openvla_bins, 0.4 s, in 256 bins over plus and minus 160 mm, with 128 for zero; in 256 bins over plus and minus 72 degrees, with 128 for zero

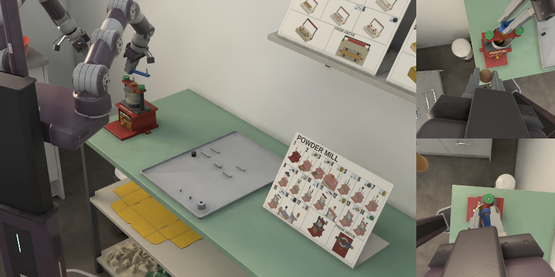R -329 -296 2713, -34 62 70, 59 -44 68, 23. L -486 -332 2675, 44 67 59, 33 49 -80, 27. Base. Camera 2276, 0 -85 -52

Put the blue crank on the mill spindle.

134 133 125 129 129 126 2 128 128 128 128 128 128 1 128 128 128
